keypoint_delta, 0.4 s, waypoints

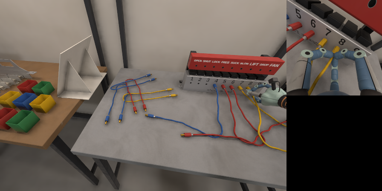R 582 397 495, -9 38 92, 99 9 6, 4, tips 0 -11 133, 6 4 131, -9 7 133. Base. Camera 1318, 0 66 75, 100 0 0

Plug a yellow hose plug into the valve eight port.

R499501498488499498511502500t500492500i510505501m493502499 B500500500
